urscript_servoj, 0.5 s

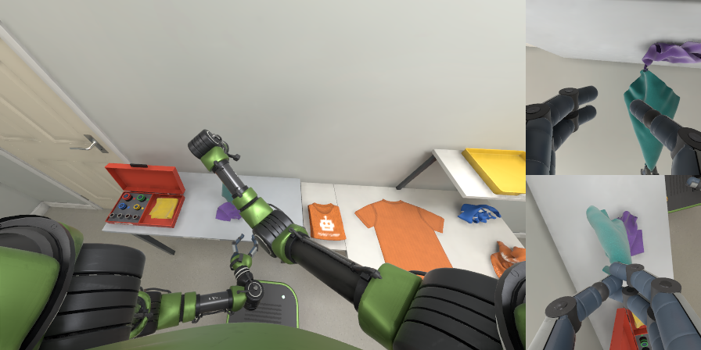R joints -47 42 74 -32 -91 -132, 561 214 337, 0 0 -100, -99 15 0, 0, tips 0 1 144, 12 5 148, -12 -2 144. L joints -76 -25 95 -69 -105 15, 344 99 115, 95 -8 -31, 9 100 0, 34, tips 0 26 145, 12 -25 147, -12 -25 147. Torso joints 754. Base. Camera 106 9 951, 59 5 -81, 8 -100 0
servoj([-0.8267, 0.7375, 1.2907, -0.5651, -1.5870, -2.3006]) # right
rq_move(255) # right
set_thumb([0.000, 0.001, 0.144]) # right
set_index([0.012, 0.005, 0.148]) # right
set_middle([-0.012, -0.002, 0.144]) # right
servoj([-1.3218, -0.4413, 1.6500, -1.1998, -1.8334, 0.2540]) # left
rq_move(186) # left
set_thumb([0.000, 0.026, 0.145]) # left
set_index([0.012, -0.025, 0.147]) # left
set_middle([-0.012, -0.025, 0.147]) # left
set_torso([0.754])
set_base([0.000, 0.000, 0.0000])

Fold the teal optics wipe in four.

servoj([-0.8268, 0.7353, 1.2945, -0.5586, -1.5797, -2.3067]) # right
set_thumb([0.000, 0.027, 0.125]) # right
set_index([0.012, -0.022, 0.132]) # right
set_middle([-0.012, -0.020, 0.133]) # right
set_index([0.012, -0.025, 0.146]) # left
set_middle([-0.012, -0.025, 0.146]) # left
